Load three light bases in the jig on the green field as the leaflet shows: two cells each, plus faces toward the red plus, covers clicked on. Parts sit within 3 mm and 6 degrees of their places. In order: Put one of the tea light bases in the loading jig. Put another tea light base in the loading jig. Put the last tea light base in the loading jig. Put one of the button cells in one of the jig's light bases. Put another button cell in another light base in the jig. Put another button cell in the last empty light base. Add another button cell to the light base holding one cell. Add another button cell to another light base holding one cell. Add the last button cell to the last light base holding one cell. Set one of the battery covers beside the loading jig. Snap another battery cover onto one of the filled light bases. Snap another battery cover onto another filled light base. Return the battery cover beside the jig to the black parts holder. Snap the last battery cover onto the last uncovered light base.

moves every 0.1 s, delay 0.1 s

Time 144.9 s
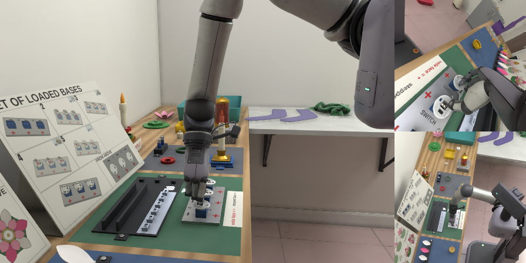C514 R502579409502599517487517402012t514522591i515556591m506536562r492534555e522462411

R501507500i499502502
R500508500
R500508501i499504503m499500501
R500508501i499505504
Ri498506505
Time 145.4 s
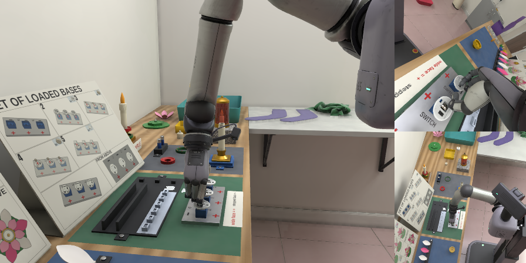C514 R502580408502599516487516402010t514522591i515554589m505536562r492534555e521463412

R501508502i498507506
hold
Ri498508506
Ri498509507
Ri497510507
Ri497511508
R500507502i497511508
R500503501i497512508
R500499501i497513507
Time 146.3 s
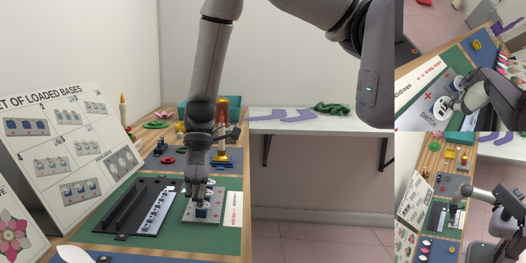C514 R503580408501599516487516402011t514522591i515555590m505536562r492534555e521463412

R500493501
R500490500
R500489499i498509503
R500491499i499504500
R501493499i501493496
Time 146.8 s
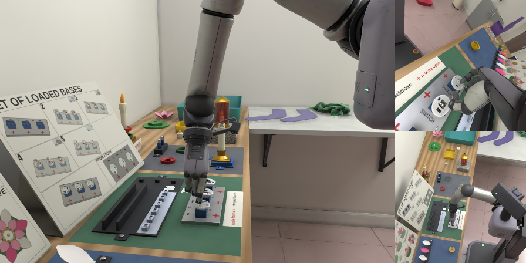C514 R502576409502599517487517402017t514522591i512567597m505536563r492534555e523460411

Ri502491495
Ri502492496
Ri501496498
hold
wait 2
R500498499
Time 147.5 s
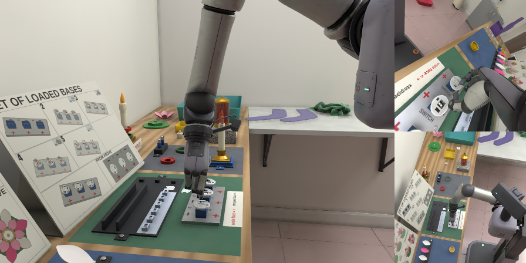C514 R503575409502598517487517402012t514522591i514558592m505536563r492534555e524459410

R500496500t500499500
R499493502500503503500
R498492505499508507500
R494492513497519512500
R489494523494531517500
